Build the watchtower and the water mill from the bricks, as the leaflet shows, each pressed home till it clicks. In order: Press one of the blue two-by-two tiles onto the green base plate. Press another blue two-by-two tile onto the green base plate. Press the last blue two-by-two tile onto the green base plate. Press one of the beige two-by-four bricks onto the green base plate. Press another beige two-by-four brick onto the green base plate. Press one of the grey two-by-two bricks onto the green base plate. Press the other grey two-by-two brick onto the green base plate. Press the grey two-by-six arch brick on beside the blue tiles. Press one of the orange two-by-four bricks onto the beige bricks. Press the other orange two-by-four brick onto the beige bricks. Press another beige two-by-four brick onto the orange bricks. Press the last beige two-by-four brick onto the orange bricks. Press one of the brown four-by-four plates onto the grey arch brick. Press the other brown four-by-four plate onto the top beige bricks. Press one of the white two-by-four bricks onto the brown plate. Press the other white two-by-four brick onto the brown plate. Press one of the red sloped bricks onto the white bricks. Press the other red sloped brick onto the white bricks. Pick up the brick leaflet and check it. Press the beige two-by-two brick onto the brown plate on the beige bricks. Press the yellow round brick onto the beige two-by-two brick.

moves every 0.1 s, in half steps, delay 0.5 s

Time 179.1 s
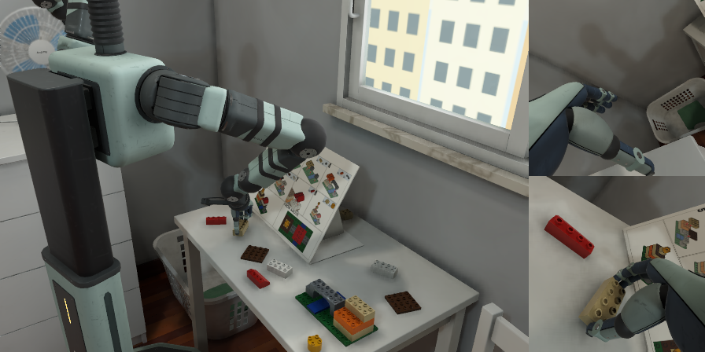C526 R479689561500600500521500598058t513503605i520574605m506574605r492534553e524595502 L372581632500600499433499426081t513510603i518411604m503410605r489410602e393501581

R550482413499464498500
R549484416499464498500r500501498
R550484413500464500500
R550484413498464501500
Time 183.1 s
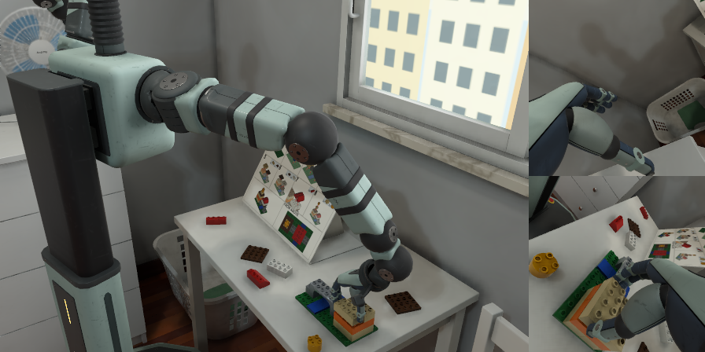C526 R543680457500600499447501585058t512503605i520574606m505574605r492536547e518574444 L373581631500600499433499426081t513510603i518411604m503410605r489410602e393501581

R499500503
R499500504500498500500
hold
hold
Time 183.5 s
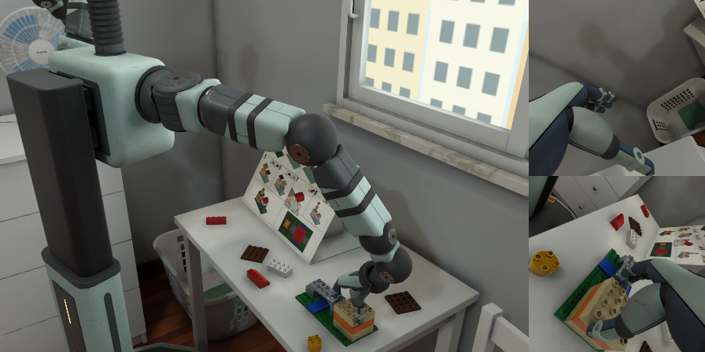C526 R543680457500600499447501585058t512502605i520573606m505573605r492536547e518574444 L372581631500600499433499426081t513510603i518411604m503410605r489410602e393501581

hold
hold
R500506500t503533496i498484499m500484497
R500514500t504543490i498479497m500479494
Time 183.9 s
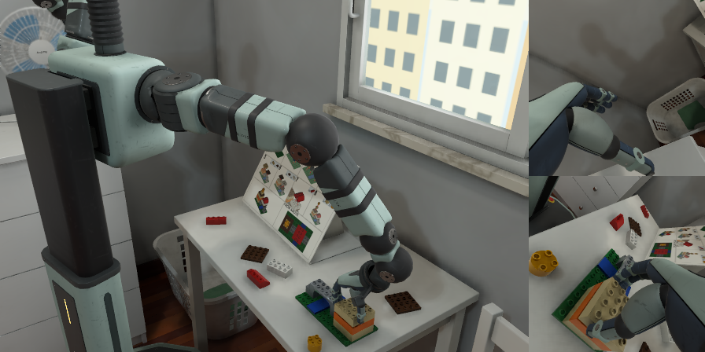C526 R543681457500600499446500584058t512502605i520573606m505573605r492536547e518575445 L373581631500600499433499426081t513510603i518411604m503410605r489410602e393501581

R499518498t504544490i498478497m499478495
R497520499t504544489
R499518498t503543490
Rt503542491i499480498m500480496
Rt502539492i499482498m500482496
